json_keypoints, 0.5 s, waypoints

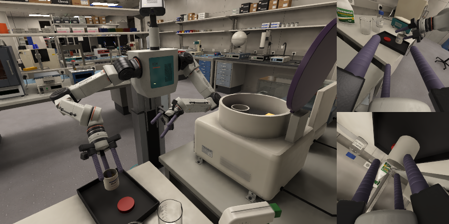R 589 -552 92, 76 -4 -65, -65 4 -76, 59. L 492 -268 142, 50 -86 -9, -73 -47 50, 80. Camera 1115 -668 531, -75 53 -39, 59 81 -3
{"right": {"points": [497.7, -546.3, 169.5, 614.6, -553.2, 122.0, 563.6, -549.9, 61.7]}, "left": {"points": [431.9, -165.0, 152.7, 455.7, -292.0, 166.4, 528.0, -244.7, 116.7]}}

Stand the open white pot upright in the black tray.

{"right": {"points": [497.9, -547.0, 144.6, 611.8, -553.7, 93.6, 566.8, -550.8, 40.4]}, "left": {"points": [432.0, -164.9, 151.8, 455.6, -291.8, 166.2, 528.2, -244.8, 116.8]}}
